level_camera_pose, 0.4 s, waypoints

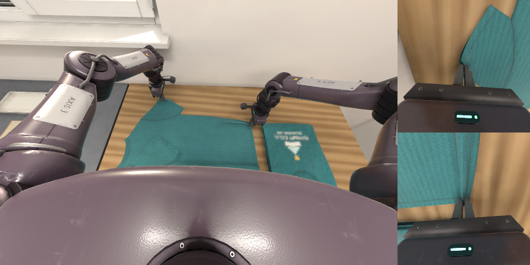R 293 646 367, 0 100 0, 4 0 100, 4. L -218 632 530, 0 100 1, -5 1 -100, 2. Base. Camera 664, 0 90 43, 100 0 0
R573661342500600500504500600004 L446658383500600501495501400002 B500500500

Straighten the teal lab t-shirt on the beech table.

R573659341499600500504500600006 L445649379499600500495500400005
